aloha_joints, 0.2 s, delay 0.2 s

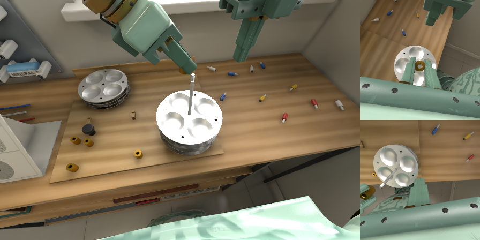R joints 128 43 -85 114 -109 128 19, 417 -171 273, 0 1 -100, 17 -99 -1, 0. L joints 130 26 -89 116 127 -63 30, 403 -60 279, 11 -60 -79, -98 -17 0, 20. Torso joints 237. Base. Camera 180 -12 437, 54 -9 -84, -17 -99 0
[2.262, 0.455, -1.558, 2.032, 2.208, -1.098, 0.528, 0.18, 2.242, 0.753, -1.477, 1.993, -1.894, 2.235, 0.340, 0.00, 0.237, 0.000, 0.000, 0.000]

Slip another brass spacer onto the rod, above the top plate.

[2.270, 0.406, -1.560, 2.010, 2.181, -1.082, 0.558, 0.09, 2.241, 0.753, -1.476, 1.993, -1.893, 2.234, 0.340, 0.00, 0.237, 0.000, 0.000, 0.000]
